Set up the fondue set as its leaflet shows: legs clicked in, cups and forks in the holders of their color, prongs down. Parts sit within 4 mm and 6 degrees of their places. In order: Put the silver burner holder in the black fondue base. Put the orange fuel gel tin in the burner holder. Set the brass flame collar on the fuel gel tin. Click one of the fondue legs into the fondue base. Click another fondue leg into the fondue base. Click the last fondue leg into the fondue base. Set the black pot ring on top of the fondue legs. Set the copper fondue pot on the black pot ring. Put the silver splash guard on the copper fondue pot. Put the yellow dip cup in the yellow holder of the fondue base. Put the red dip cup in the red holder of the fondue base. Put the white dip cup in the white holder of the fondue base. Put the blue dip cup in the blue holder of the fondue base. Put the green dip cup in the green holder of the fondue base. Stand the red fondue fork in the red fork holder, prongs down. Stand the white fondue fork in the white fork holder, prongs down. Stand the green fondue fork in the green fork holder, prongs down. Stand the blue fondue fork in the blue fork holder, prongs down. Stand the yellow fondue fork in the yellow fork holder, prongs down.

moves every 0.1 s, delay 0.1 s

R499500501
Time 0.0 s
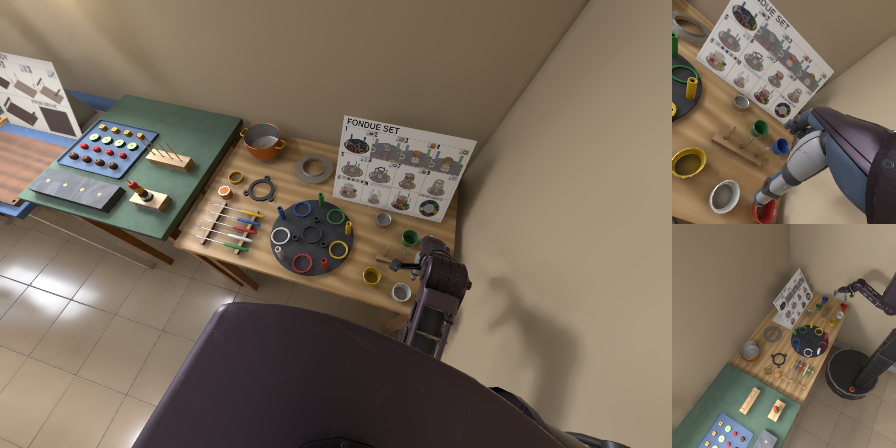C562 R554650299500600500539500592080t513490603i518589604m503590605r489590602l476588586e526627217 E523563

hold
Re500505502
Re500509503
hold
Re500506502
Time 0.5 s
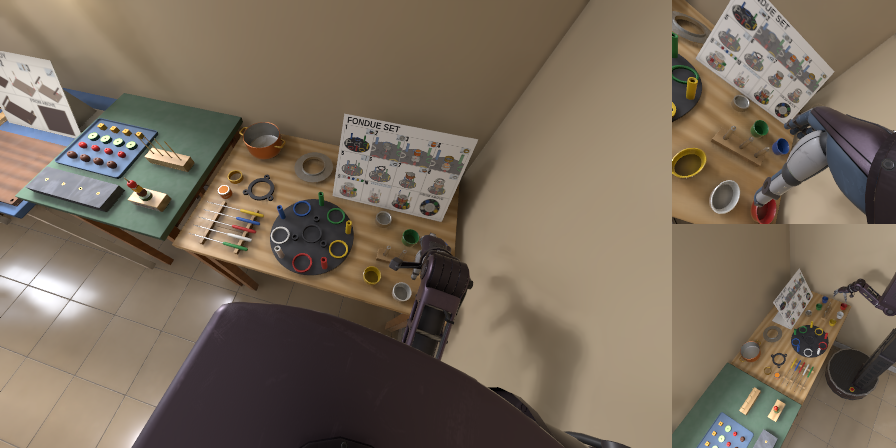C562 R554648299500600500539500592080t513490603i518589604m503590605r489590602l476588586e526627217 E523563

hold
hold
hold
hold
E493497
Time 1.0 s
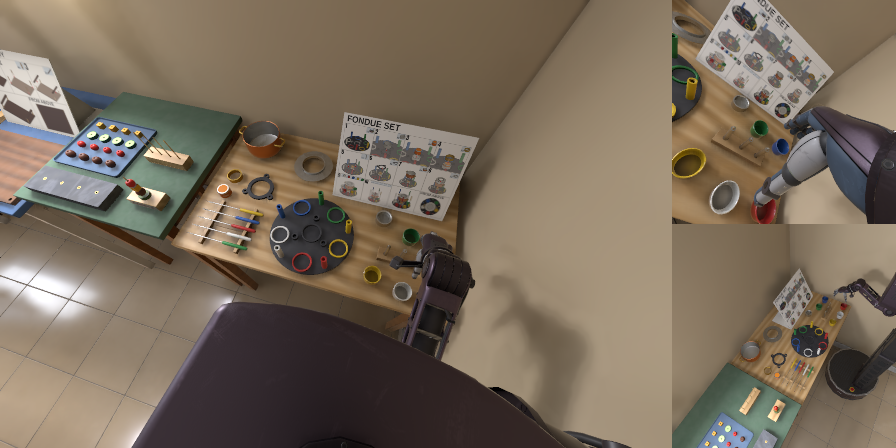C562 R554647299500600500539500592080t513490603i518589604m503590605r489590602l476588586e526627218 E523563

E471489
E437476
E404463
E382454
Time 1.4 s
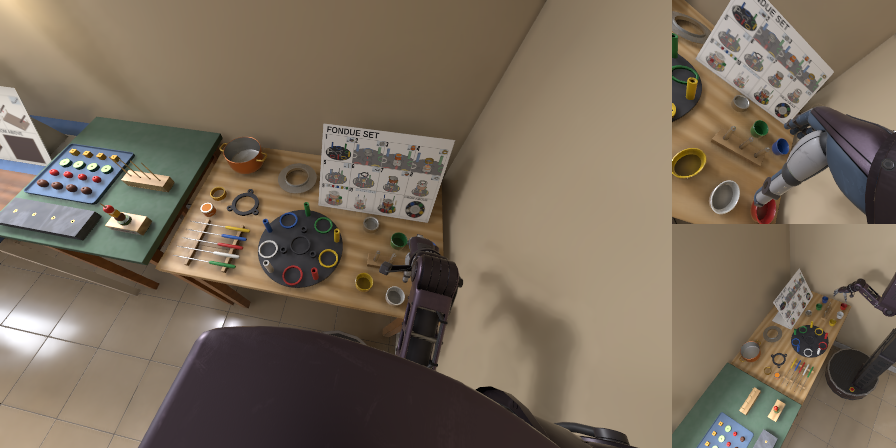C559 R544648305500600500526500596080t513490603i518589604m503590605r489590602l476588586e528628221 E515560

R500500500 E379452
E397459
E431473
hold
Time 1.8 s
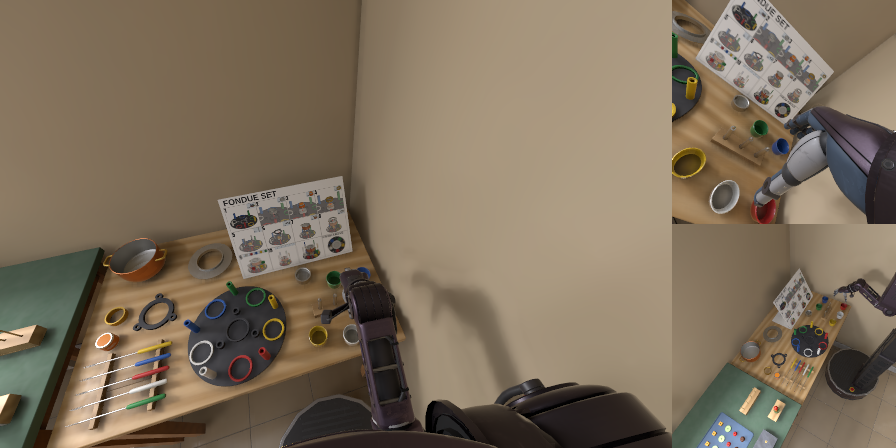C549 R505652314500600500479500598080t513490603i518589604m503590605r489590602l476588586e529632232 E488549

hold
hold
hold
hold
hold
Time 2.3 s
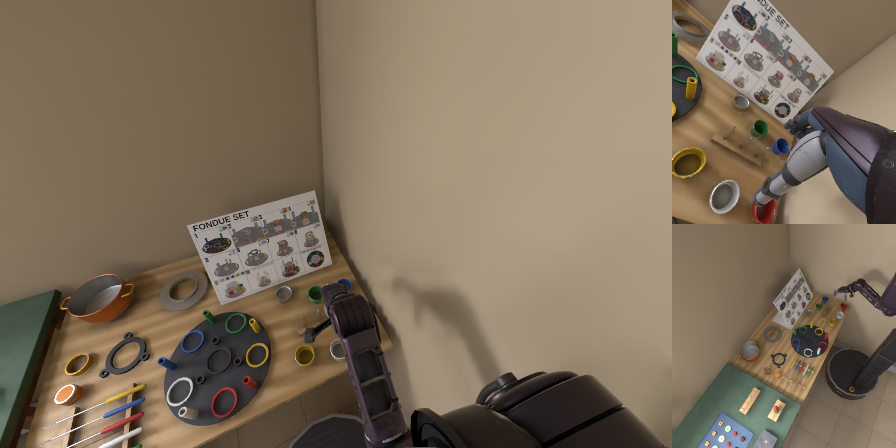C547 R498652313500600500471500596080t513490603i518589604m503590605r489590602l476588586e529632234 E483547

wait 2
Ri501500500r500487501l500496502
Ri502500500m501500500r500463494l502476506
Rm502500500r502447471l505451493
Rr502457456l506449470
Rr502481462l504469460
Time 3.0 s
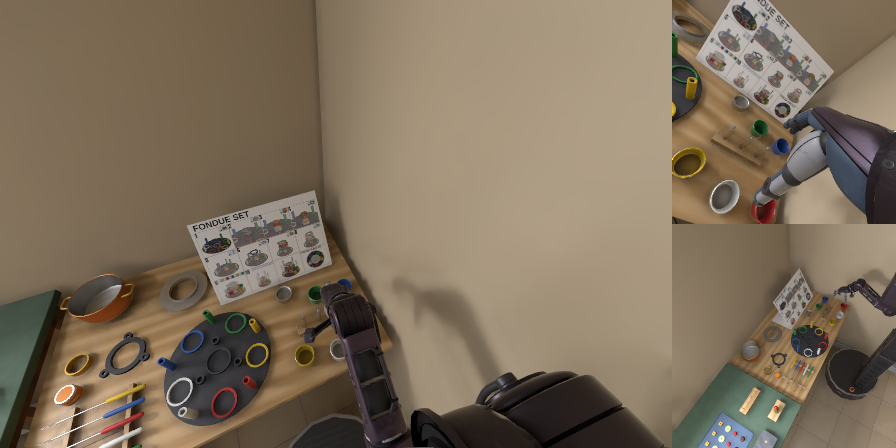C547 R498652313500600500471500596080t513490603i520589604m505590605r490544587l479551588e529632234 E483547

Rr501496481l502491471
Rr500500496l500502489
Rr500500498l501500497
Rr500500498 B501503506
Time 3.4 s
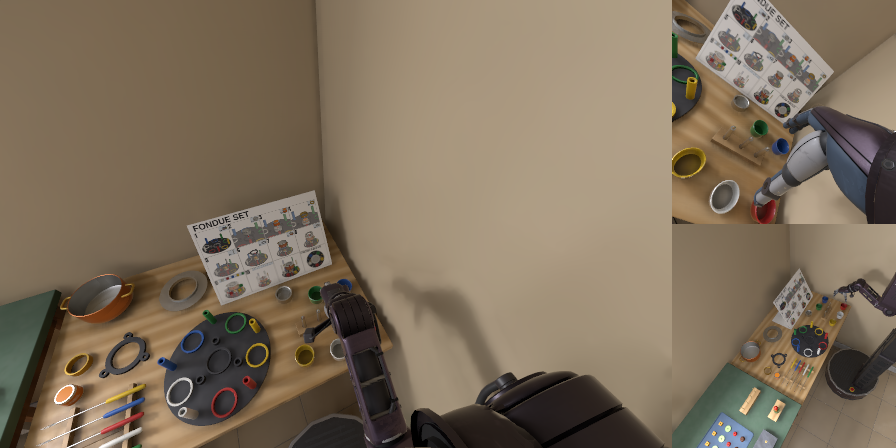C547 R498652313500600500471500596080t513489603i520589604m505590605r492534559l482532553e529632234 E483547

Rl500500498 B504510519
Rr500500498 B508519535
B511527549
B513533561
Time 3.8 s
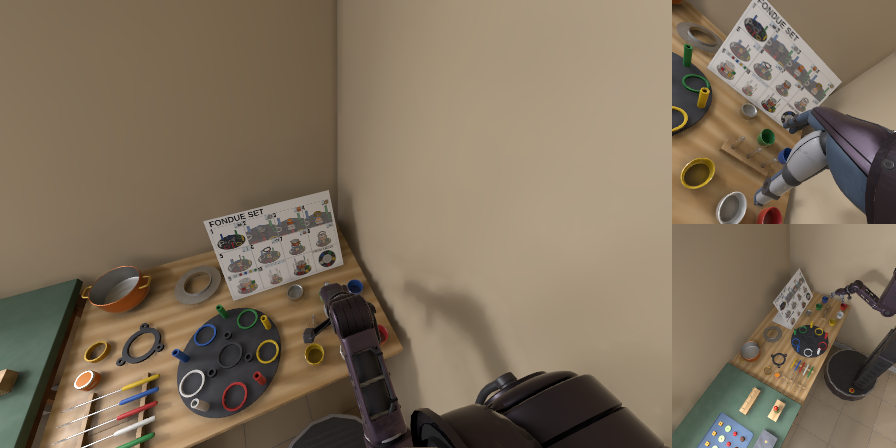C547 R497652314499600500471500596080t513489603i520589604m505590605r492534557l482533550e529632233 E483547

B514538570
B515540575
B515541576
B515540573
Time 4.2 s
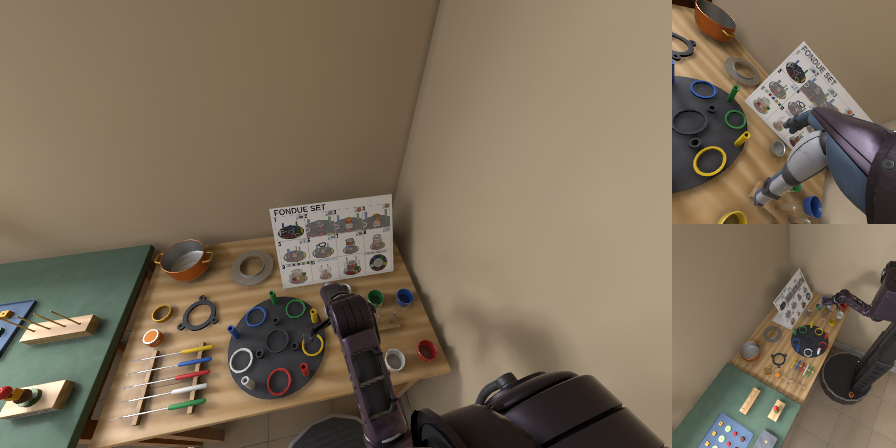C547 R498652313500600500471500596080t513489603i520589604m505590605r492534556l482533550e532632232 E483547

B514536566
B512530556
B509522543
B506515528
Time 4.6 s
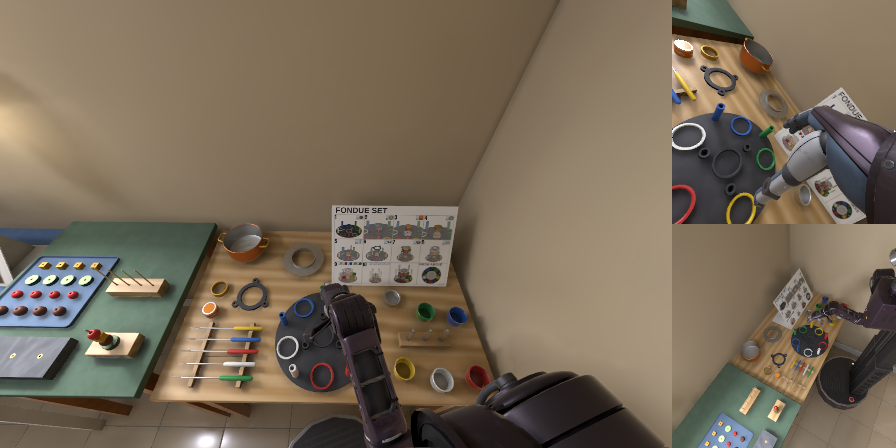C547 R499652313500600500471500596080t513489603i520589604m505590605r492534556l482533550e532632233 E483547

hold
hold
hold
hold
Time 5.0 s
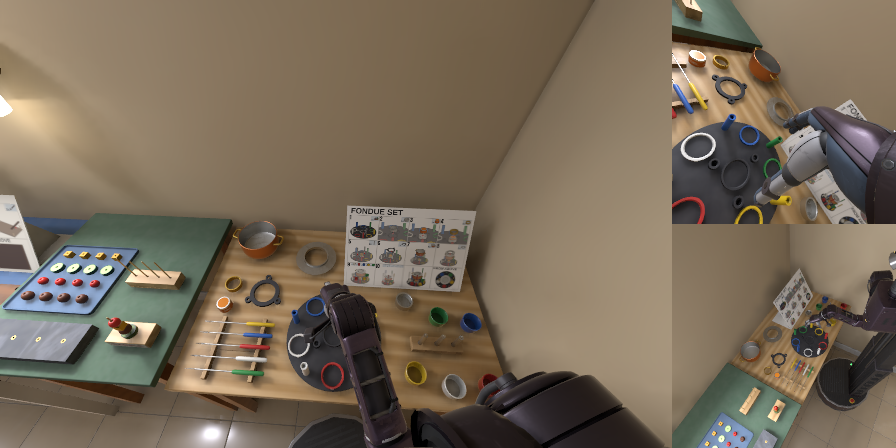C547 R498652313500600500471500596080t513489603i520589604m505590605r492534556l482533550e529632234 E483547

hold
hold
hold
R498500501501500500500
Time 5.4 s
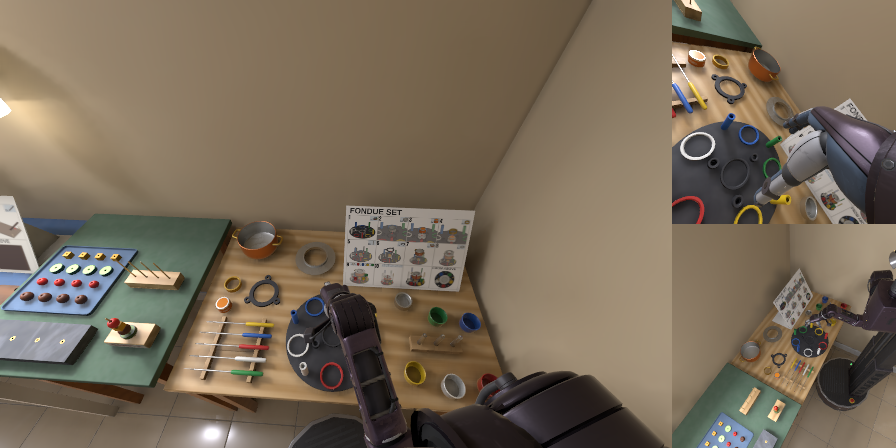C547 R498652313500600500471500596080t513489603i520589604m505590605r492534556l482533550e529632234 E483547

R496499505502499501500e507502506
R492499509504498502500e516503513
R489499514505497503500e524504521
R487500517506496503500e531503527
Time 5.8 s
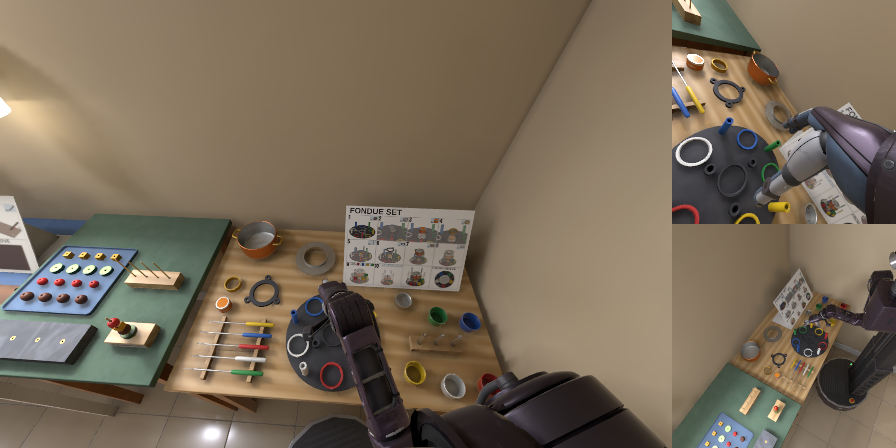C547 R496652316498600503470496595080t513489603i520589604m505590605r492534556l482533550e532633236 E483547

R487502518506495504500e537500533
R490505518506495504500e544496538
R495511517504495504500e549491542
R504516517502496503500e553485545
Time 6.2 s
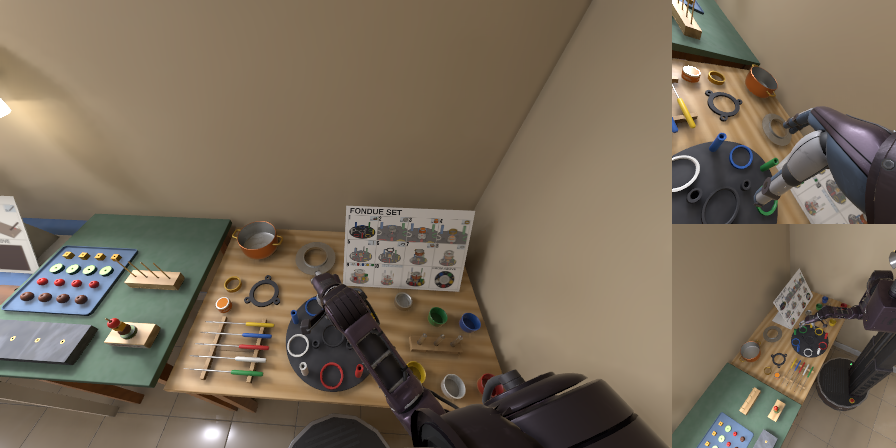C547 R492653323494599511464487593080t513489603i520589604m505590605r492534556l482533550e545633248 E483547

R515522518499498502500e556478547
R529525519497501501500e557470546
R543527520495505499500e556462542
R557525521494508498500e554456537
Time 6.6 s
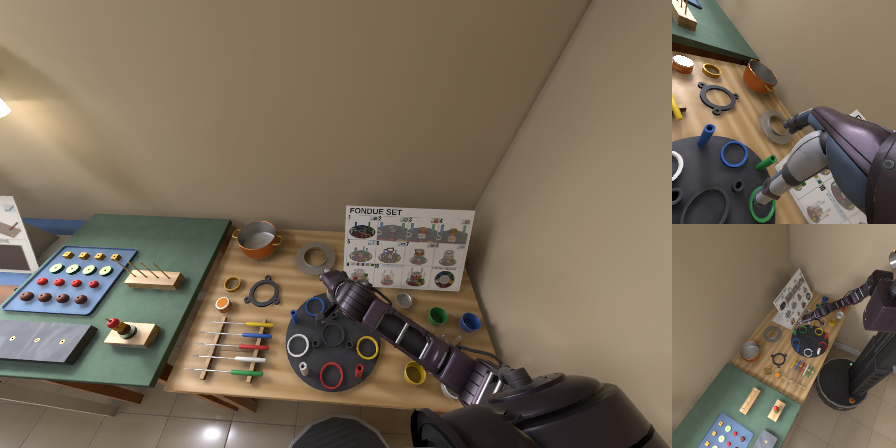C547 R499662330492599510463488592080t513489603i520589604m505590605r492534556l482533550e566625265 E483547

R569521522494512497500e550452531
R578516523494515497500e547451524
R580509521495516497500e540452517
R580503519496517497500e535454511
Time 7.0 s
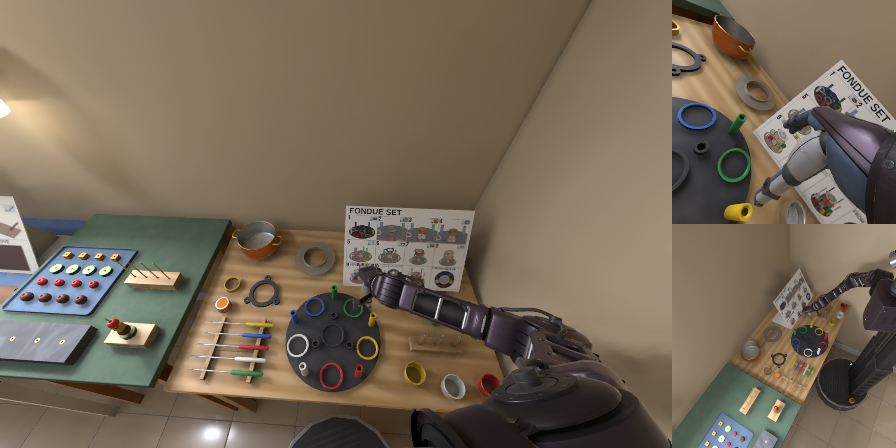C547 R526670338496600503479496598080t513489603i520589604m505590605r492534556l482533550e585608277 E483547

R573498515498516498500e528459506
R563495512499515498500e522466503
R547494507499512499500e515474501
R531495504499508499500e510483500
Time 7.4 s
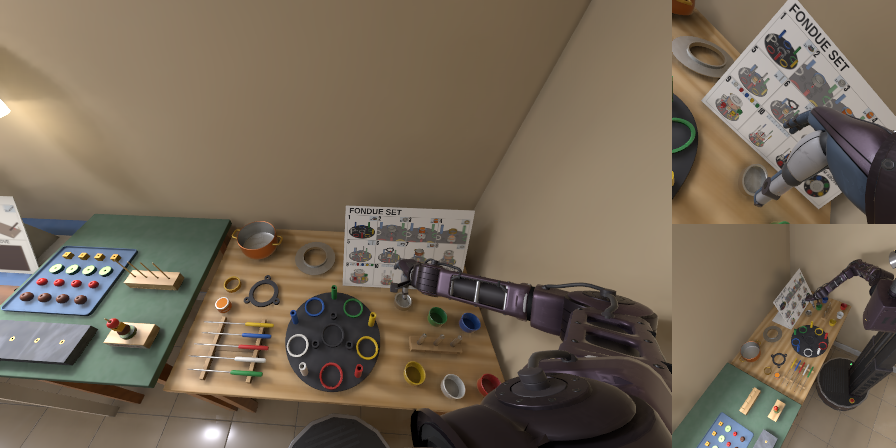C547 R554669343499600500500500600080t513489603i520589604m505590605r492534556l482533550e596592280 E483547

R515497502500504499500
hold
hold
hold
hold
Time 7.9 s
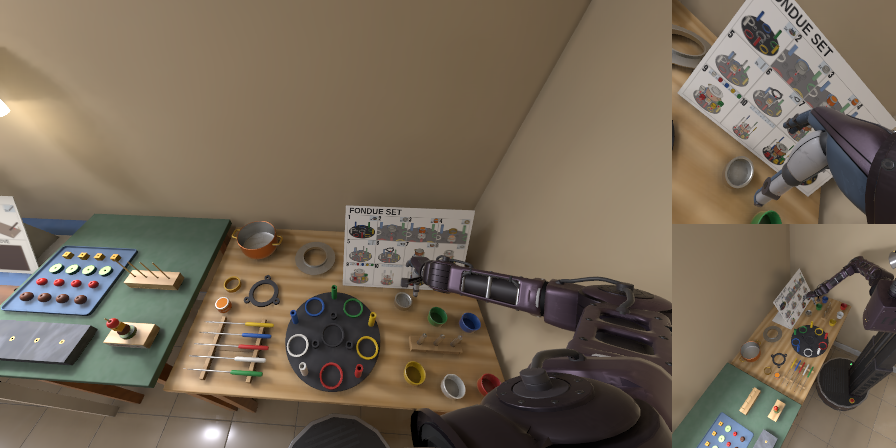C547 R560668344500600500505500600080t513489603i520589604m505590605r492534556l482533550e599588280 E483547

R499499499
R498499499
R498499499
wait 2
R499512499t500505501i500496501m500495500
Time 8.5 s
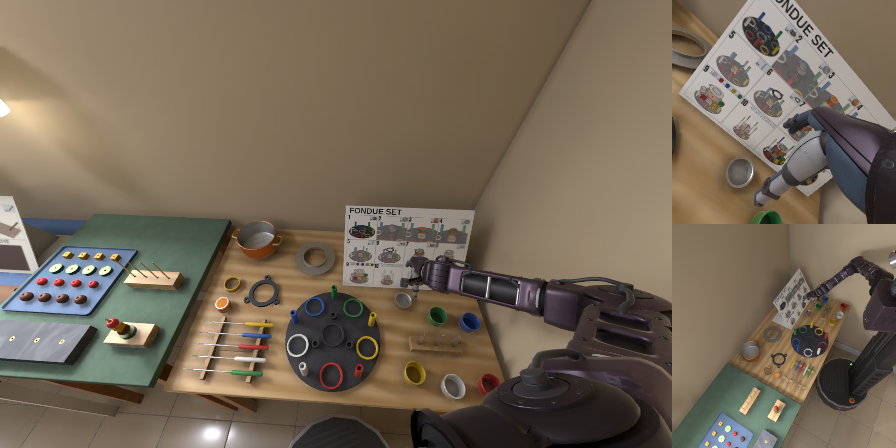C547 R560668344500600500505500600080t513489603i520589604m505590605r492534556l482533550e599588280 E483547

R499525499t500511503i500492503m500494501r500500499l500500499
R499538499t500503501i500496501m500496500l500500499
R499543500i500499500l501500500
R499542499t500498499l500500501
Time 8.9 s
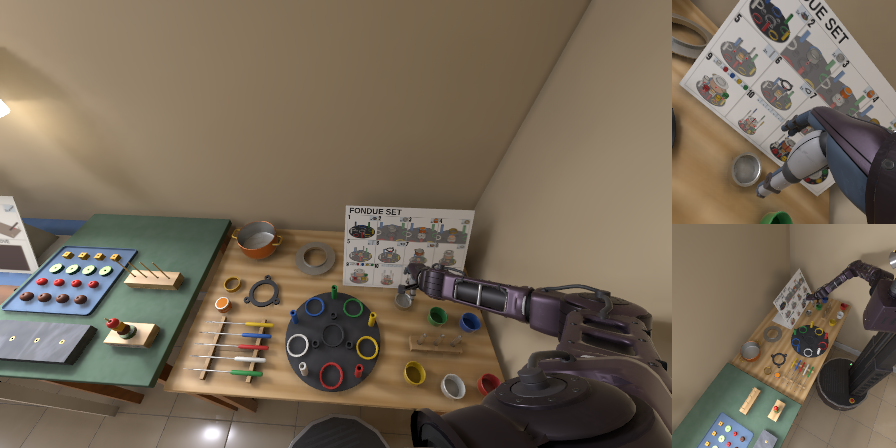C547 R560676344500600500505500600075t513496605i520583606m505585606r492534555l482533550e596593280 E483547

R499536499
R500525499
R499517499
R499508499
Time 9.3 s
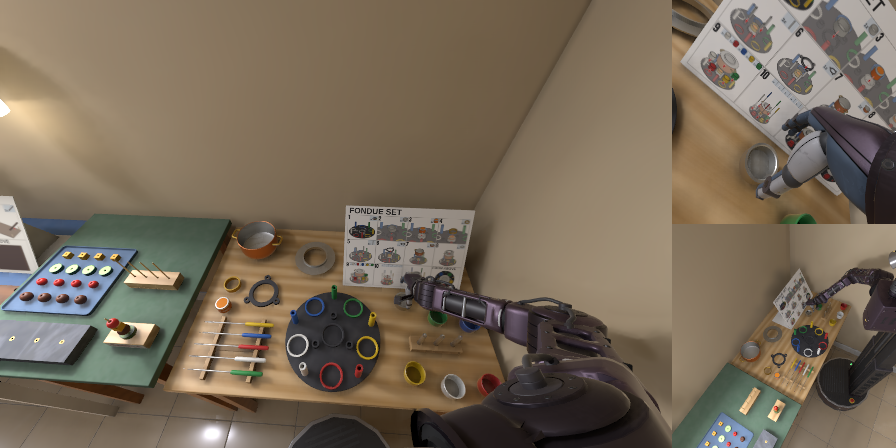C547 R560691344500600500505500600077t513495604i520584605m505585605r492534555l482533550e589603279 E483547

R499504499
hold
hold
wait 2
R500512500
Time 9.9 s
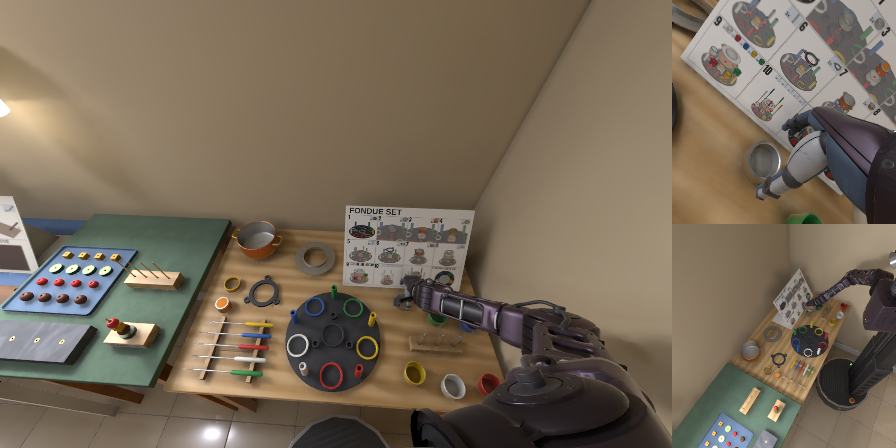C547 R560693344500600500505500600077t513494604i520584605m505585605r492534555l482533550e587604279 E483547

R500524500
R499527500499500500500
R499519500
R499510500
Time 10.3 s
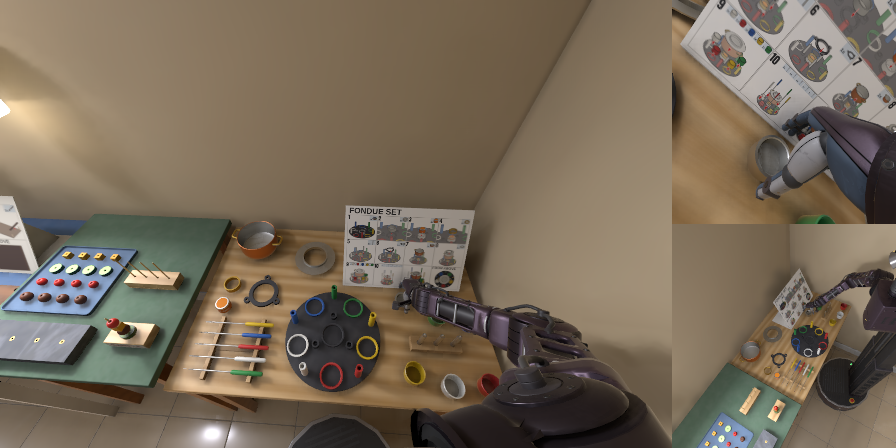C547 R560700344500600500505500600077t513494604i520584605m505585605r492534555l482533551e582609279 E483547

hold
hold
hold
hold
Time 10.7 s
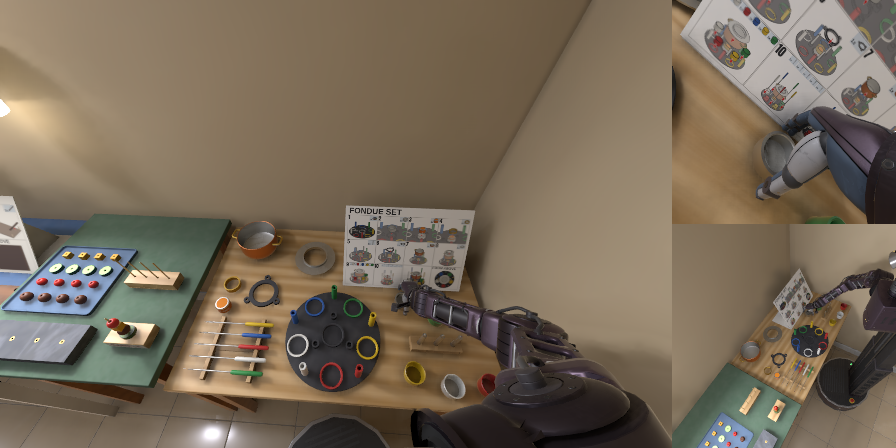C547 R560703344500600499505501600077t513494604i520584605m505585605r492534555l482533551e580611279 E483547

hold
hold
R500499500
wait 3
Rt500506500i500495500m500495500
hold
Rt500506500m500495500
Rt500505500i500496500m500495500
Rt500506500i500495500m500495500
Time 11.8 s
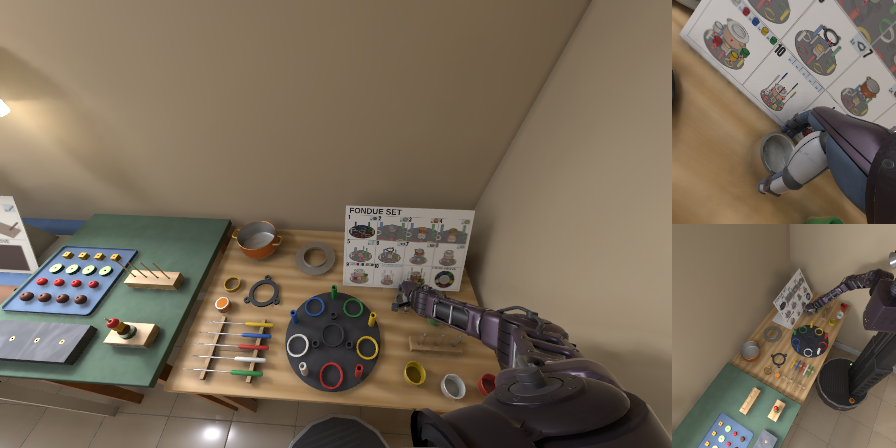C547 R560703344500600499505501600067t513500604i520579605m505580605r492534555l482533551e580610279 E483547

Rt500506500m500495500
Rt500506500i500496500m500495500
Rt500499500i500495500m500495500
Rm500495500
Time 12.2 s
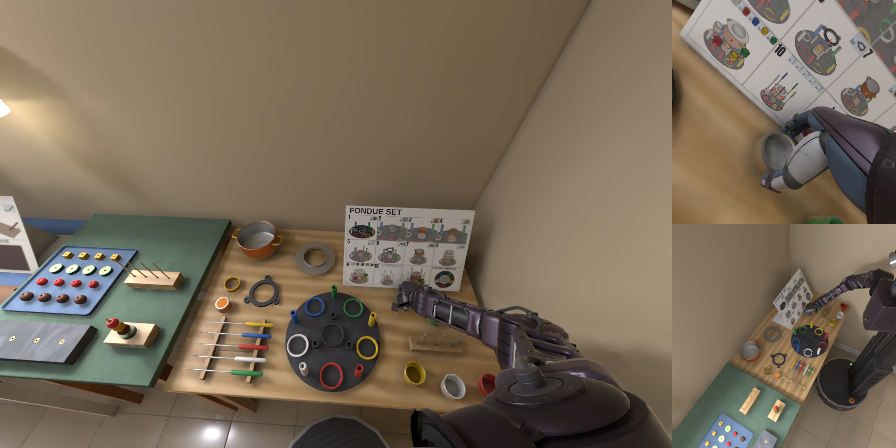C547 R560703344500600499505501600056t513506604i520575605m505574605r492534555l482533551e580610279 E483547

Rt500503500i500499500m500499500
Rt500512500i500499500m500499500r500500499l501500498
Rt501519499i500497500m500497499r500500497
R498492500501499500500t501518499i500494500m500494499
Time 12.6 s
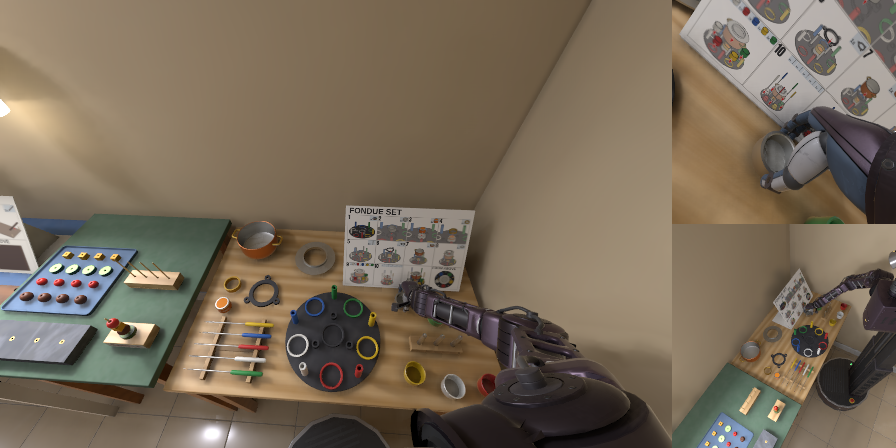C547 R560703344500600499505501600054t513506604i520573605m505572605r492534555l482533550e580610279 E483547

R495478500501496500500i499491500m500491499l501500498e516483504
R486468500500492500500r500500498l501500498e520477507
R473466501500488500500r500500498e515478510
R459473501499486500500r500500498l500500498
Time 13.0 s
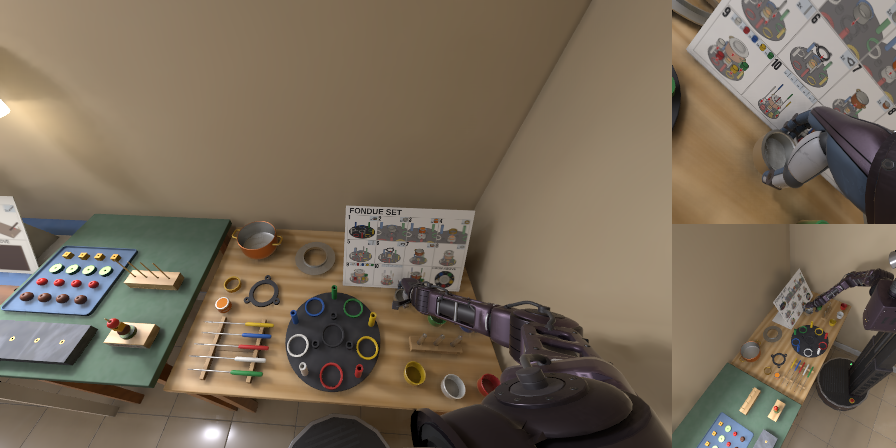C547 R559698344500600500502500600052t513509605i520573605m505573605r492534553l483533548e585606280 E483547

R449481502500485500500
R443489500500484500500t501516498r500500498l500500498
R442494496500484500500
R444497490500484500500
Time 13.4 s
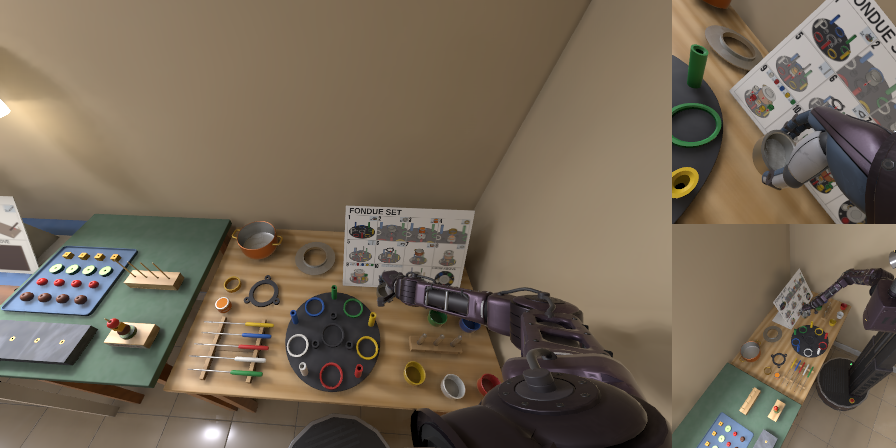C547 R540688345500600500480500598052t513508605i520573605m505573605r492533550l482533546e583604285 E483547

R445498482500483500500r500501498l500501499
R449500473500484500500e486507505
R453501465500484501500
R458503459500484501500
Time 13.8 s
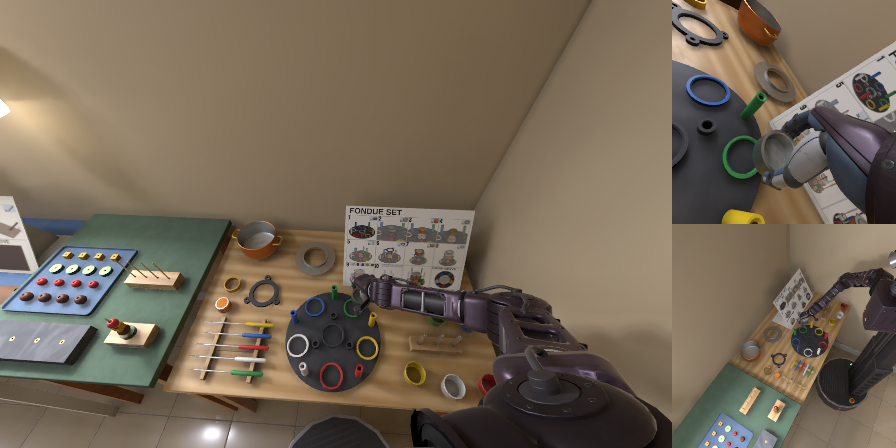C547 R520688339501600500460500592052t513508605i520573605m505573605r492534548l482534544e577607288 E483547

R463505456499484500500r499501499l500501499
R468508459500486500500
R473511465500488500500
R480513474500490500500
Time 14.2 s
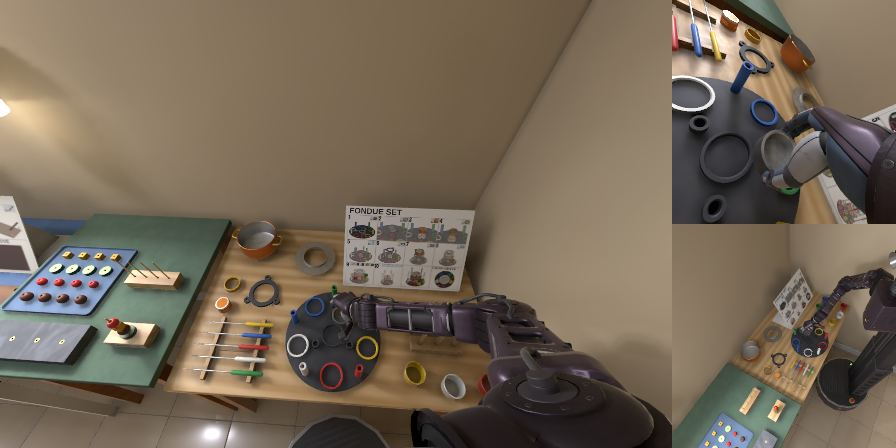C547 R505690324500600500442500581052t513508605i520573605m505573605r491535547l482535543e573611286 E483547

R488513484499493500500
R495510492500496500500
R498505497500498500500
hold
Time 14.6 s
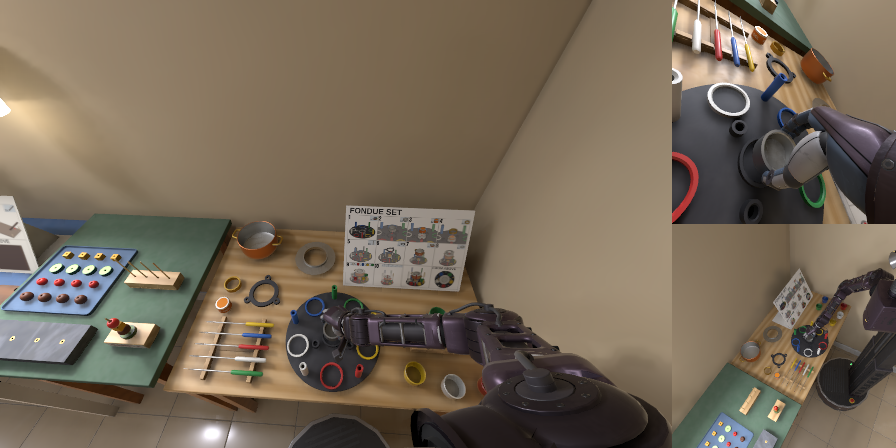C547 R500694317500600500434501575052t513508605i520573605m505572605r491535547l482535543e570614284 E483547

hold
hold
R500507500
R500515500
R500517499
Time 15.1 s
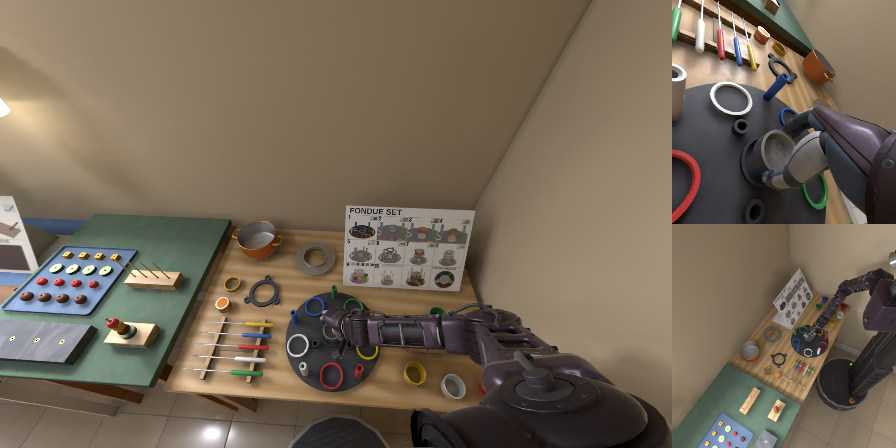C547 R499696317500600500433500574052t513508605i520573605m505573605r491535547l482535543e569615284 E483547

R500512499
R500506499
hold
hold
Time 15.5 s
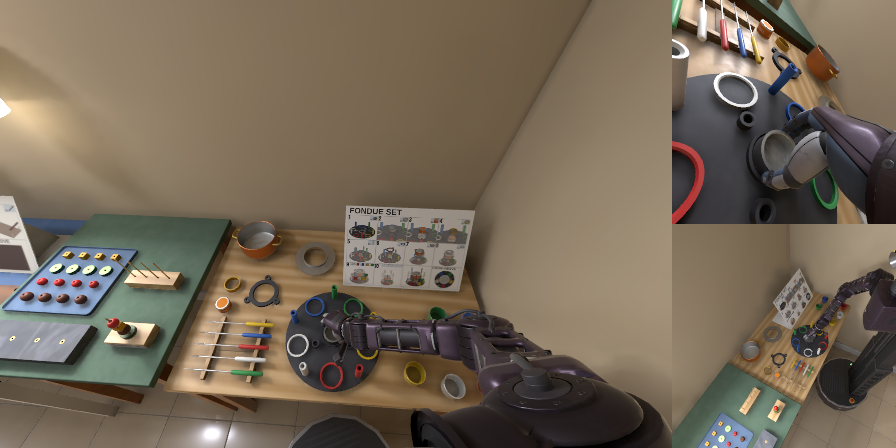C547 R500701317500600500433500574052t513508605i520573605m505572605r491535547l482535543e567617282 E483547

R499501500500500499500t500512499i500494500m500494499r500501500
Rt500504500i500498500m500498500
Rt500499500i500501500m500501500r500499500
Rt500497500i500504500m500504500r500499500
Rt500495500i500505500m500505500
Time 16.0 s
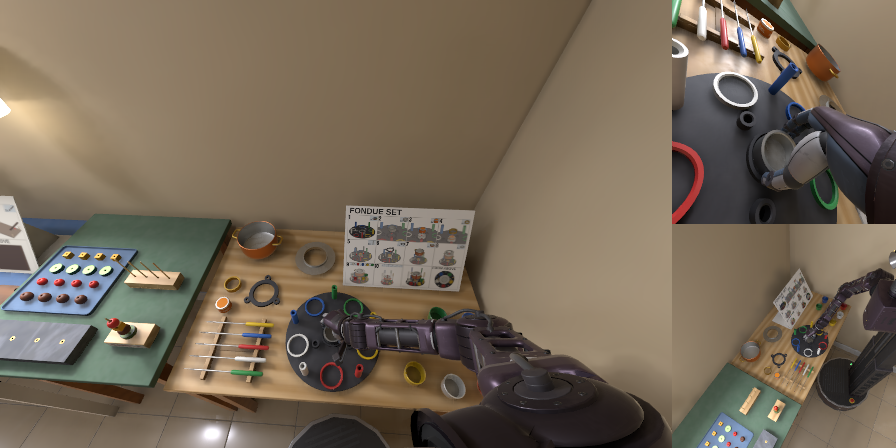C547 R499701317501600500433501574054t513506605i520573605m505573605r491535547l482535543e566617282 E483547

Rt500490500i500510500m500509500r500500503l500500501
Rt500492500i500506500m500507500r500499503l500498505
Rm500504500r500499506l500499504
R500498499t500499500l500499502
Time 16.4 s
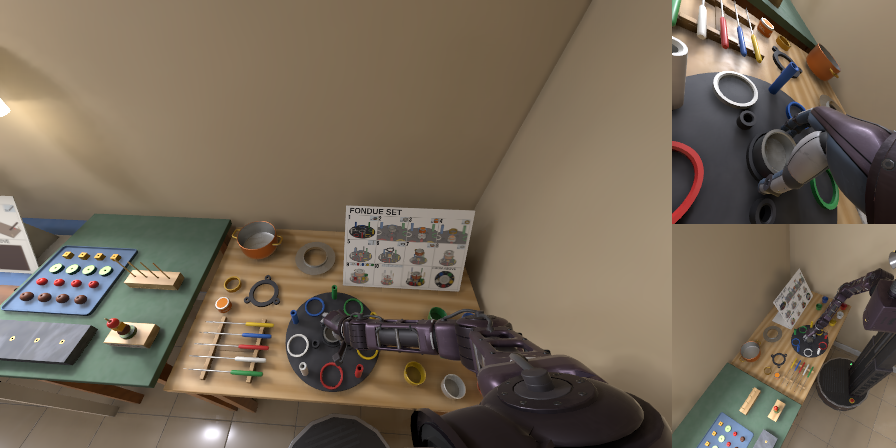C547 R500701317501600500433501574071t513498605i520582606m505581606r491534549l482534544e566617282 E483547

R500489499l501500501e506493505
R500479501500502500500r500500502l501500501e511489508
R501469507500507500500r500500502
R503465514500512500500l500500501
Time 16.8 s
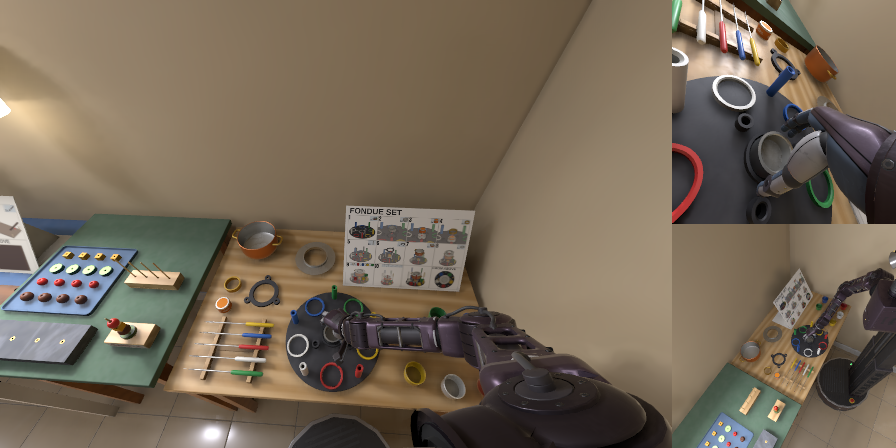C547 R500699316501600500433501574072t513497605i520582606m505582605r491533553l482533547e568615284 E483547

R507465526500515500500l500500501
R510469535500517500500l500500501
R511475538500516500500l500500501
R510481533500514500500
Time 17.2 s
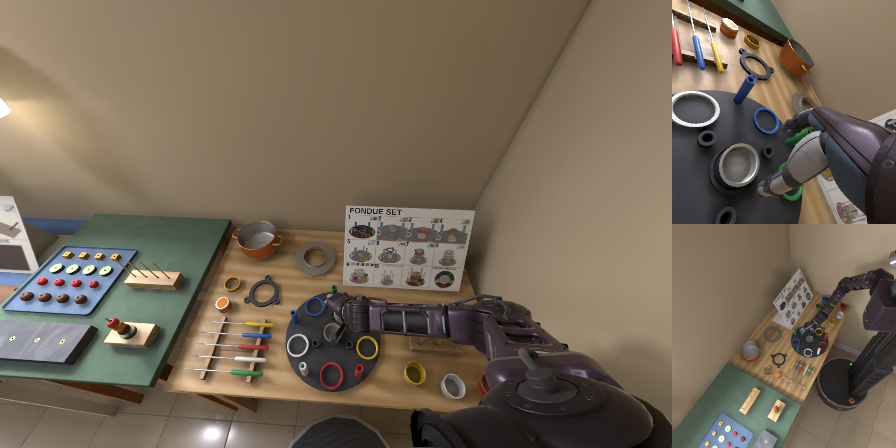C547 R502684326501600500448501586072t513497605i520582606m505582605r491533555l482533549e572611287 E483547

R507487525500510499500
R504492517500507499500
R501496508
hold
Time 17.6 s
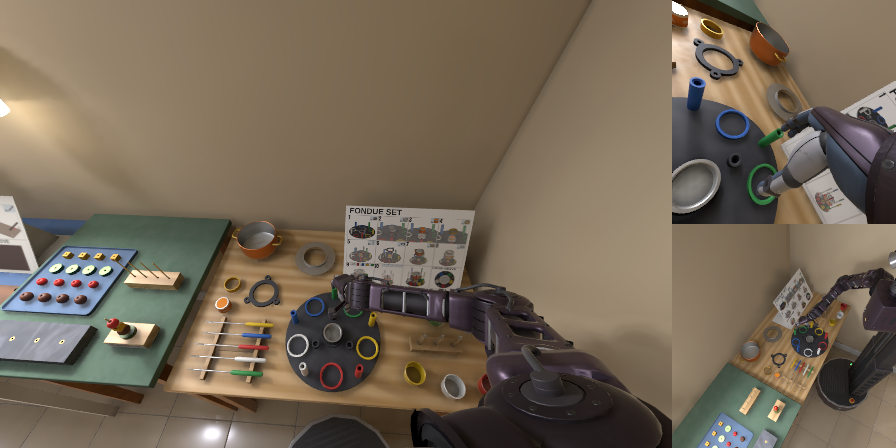C547 R506679336501600499462501592072t513497605i520582606m505582605r491533555l482533549e572608290 E483547

Rl501500501
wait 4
R499500499
hold
hold
B502502503
B507510510
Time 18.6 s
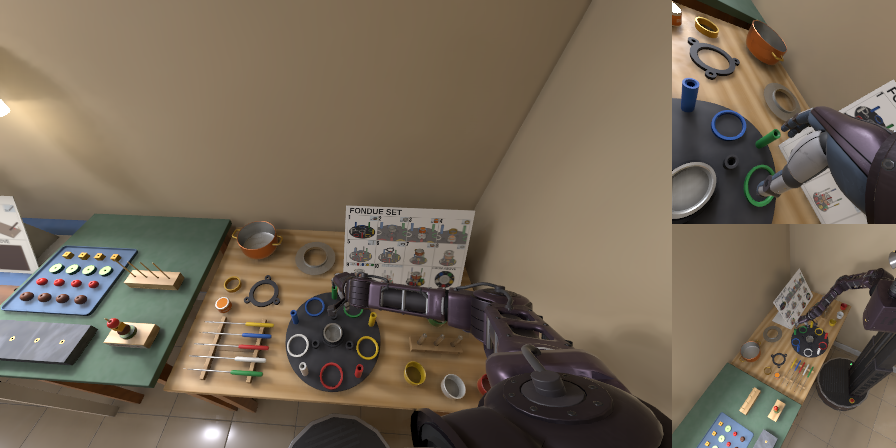C547 R506679337501600499463501593072t513497605i520582606m505582605r491533555l482533550e572608290 E483547

B516520522
B524531533
B531541544
B535549551
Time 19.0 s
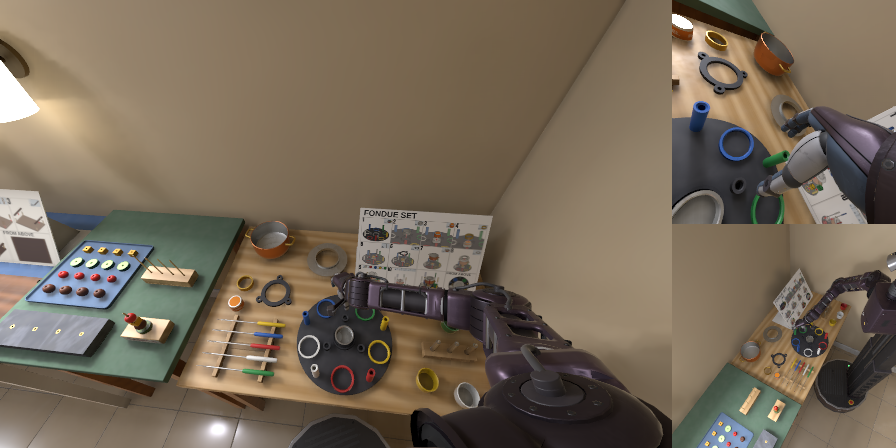C547 R504678337501600500463501593072t513497605i520582606m505582605r491533555l482533550e566609293 E483547

B537552555
B538553556
B538552556
B535549552
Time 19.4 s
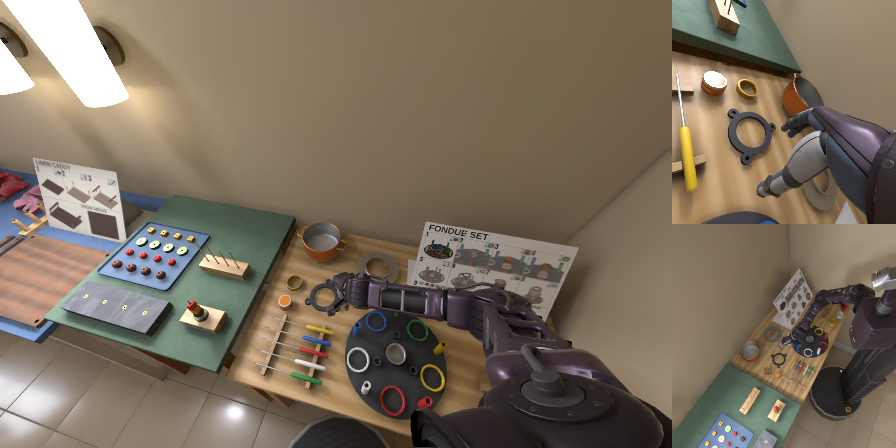C547 R506679336501600499463501593072t513497605i520582606m505582605r491533555l482533550e572608290 E483547

R500500499 B531542545
B525534536
B517523524
B509512512
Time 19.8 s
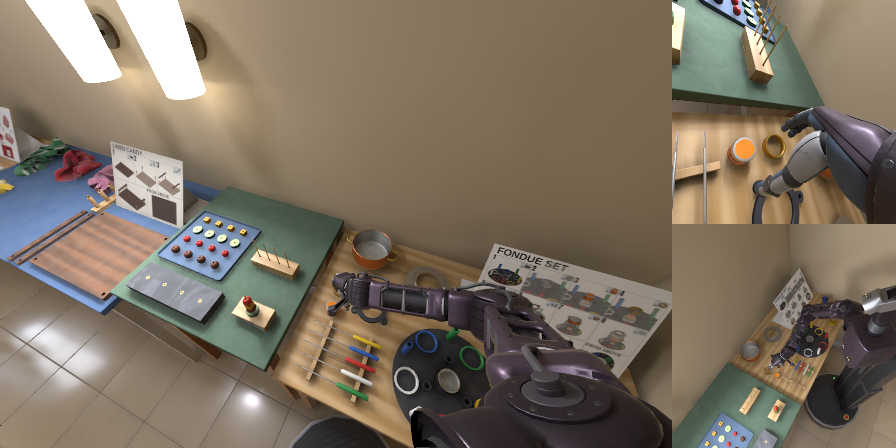C547 R507679336502600499463502593072t513497605i520582606m505582605r491533555l482533550e574608289 E483547

hold
hold
hold
hold
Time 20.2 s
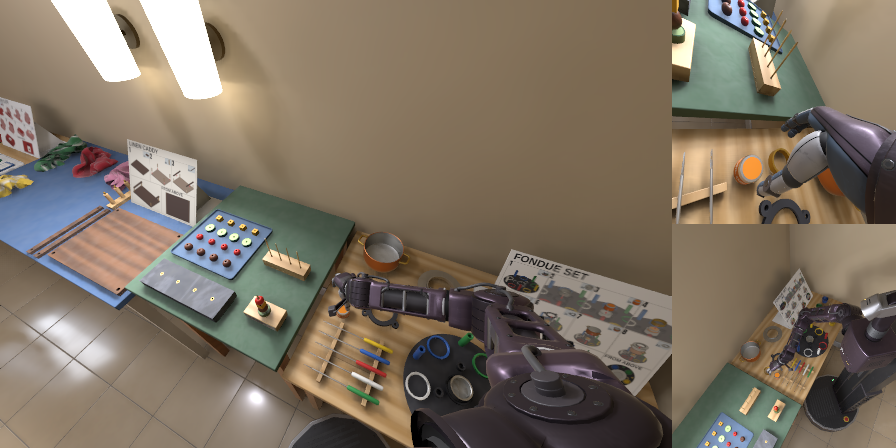C547 R507679336501600499463501593072t513497605i520582606m505582605r491533555l482533550e573608290 E483547

hold
hold
hold
hold
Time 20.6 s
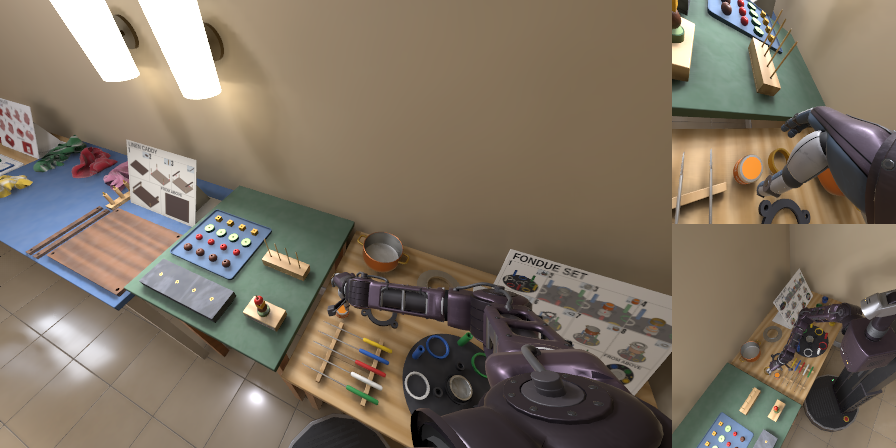C547 R506679337501600499463501593072t513497605i520582606m505582605r491533555l482533550e572608290 E483547

R501509499
R501518498t500511501i500495501m500495500r500500499l500500499
R502525498501500501500t500503500i500497500m500497500r500501500l500499500
R502524499t500513501i499494501m500493500r500500499l500500499
